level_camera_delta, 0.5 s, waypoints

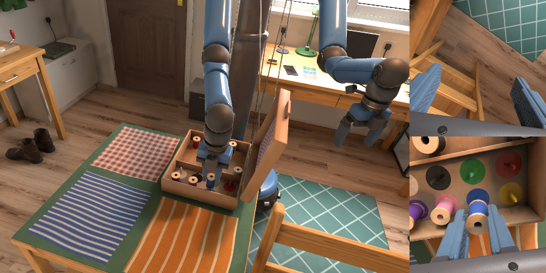R 67 603 564, 0 100 0, 96 0 -27, 28. L 487 470 618, 0 100 0, 99 0 13, 94. Base. Camera 1465, 5 62 79, 100 -8 0

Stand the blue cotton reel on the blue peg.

R500513500500500499490 L500500500
